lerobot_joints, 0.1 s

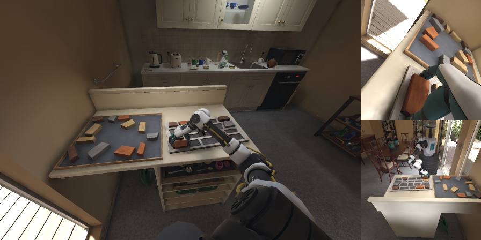R joints 14 51 104 80 -81 -42, 452 -365 912, 3 1 -100, 56 83 2, 89, tips 15 -4 125, 23 99 126, 6 101 125, -10 42 56, -22 41 51. Torso joints 348. Base. Head -38 36. Camera 77 -59 1463, 62 -49 -61, -61 -79 2
{"j1.pos": 13.7, "j2.pos": 51.5, "j3.pos": 104.3, "j4.pos": 79.5, "j5.pos": -81.0, "j6.pos": -41.7, "grip.pos": 92, "thumb_x.pos": 14.8, "thumb_y.pos": -3.5, "thumb_z.pos": 125.1, "index_x.pos": 23.3, "index_y.pos": 98.9, "index_z.pos": 125.7, "middle_x.pos": 6.3, "middle_y.pos": 101.4, "middle_z.pos": 125.4, "ring_x.pos": -9.8, "ring_y.pos": 41.8, "ring_z.pos": 56.3, "little_x.pos": -21.7, "little_y.pos": 41.5, "little_z.pos": 50.8, "t1.pos": 348.4, "forward.pos": 0.0, "left.pos": 0.0, "turn_left.pos": 0.0, "pan.pos": -37.8, "tilt.pos": 35.9}

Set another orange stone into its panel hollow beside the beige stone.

{"j1.pos": 13.9, "j2.pos": 52.0, "j3.pos": 104.6, "j4.pos": 80.2, "j5.pos": -80.9, "j6.pos": -41.3, "grip.pos": 93, "thumb_x.pos": 14.9, "thumb_y.pos": -3.8, "thumb_z.pos": 125.1, "index_x.pos": 23.2, "index_y.pos": 98.7, "index_z.pos": 125.7, "middle_x.pos": 6.3, "middle_y.pos": 101.4, "middle_z.pos": 125.4, "ring_x.pos": -10.1, "ring_y.pos": 42.5, "ring_z.pos": 55.9, "little_x.pos": -21.2, "little_y.pos": 41.1, "little_z.pos": 51.7, "t1.pos": 348.3, "forward.pos": 0.0, "left.pos": 0.0, "turn_left.pos": 0.0, "pan.pos": -37.7, "tilt.pos": 35.9}
